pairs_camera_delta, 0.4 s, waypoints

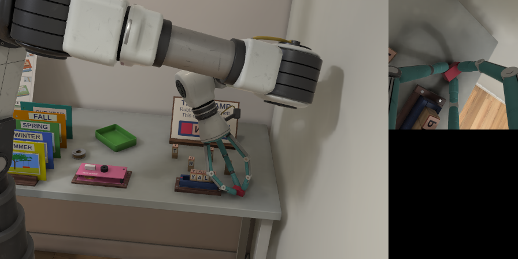R 112 147 1139, 39 89 23, 2 24 -97, 17, tips 0 -15 199, 13 7 199, -13 8 199. Base. Camera 1358, 7 -88 -47

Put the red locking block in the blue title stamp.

position x=-5 y=-36 z=-16 rotation rx=-3.6 ry=-7.0 rz=+2.2 grip=-17 thumb thumb_x=+0 thumb_y=+3 thumb_z=-1 index index_x=-6 index_y=-3 index_z=-2 middle middle_x=+3 middle_y=-3 middle_z=-2 | base forward=+0 left=+0 turn_left=+0.0
